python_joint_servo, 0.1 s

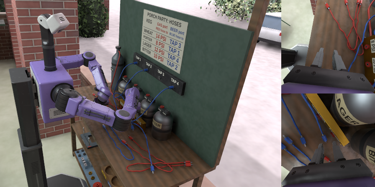R joints 71 43 99 101 41 94 -34, 535 -143 102, 18 7 -98, 88 -46 13, 31. L joints 96 8 67 106 46 128 138, 362 72 110, 4 57 -82, 100 -6 0, 31. Torso joints 759. Base. Camera -166 -1292 984, 48 75 -45, 86 -50 8
right.servo_j([1.243, 0.751, 1.720, 1.759, 0.713, 1.648, -0.587])
right.gripper.move(0.031)
left.servo_j([1.672, 0.147, 1.166, 1.853, 0.795, 2.227, 2.401])
left.gripper.move(0.031)
torso.move(0.759)
base.move(0.000, 0.000, 0.000)

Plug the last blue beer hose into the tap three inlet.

right.servo_j([1.211, 0.712, 1.675, 1.718, 0.707, 1.614, -0.646])
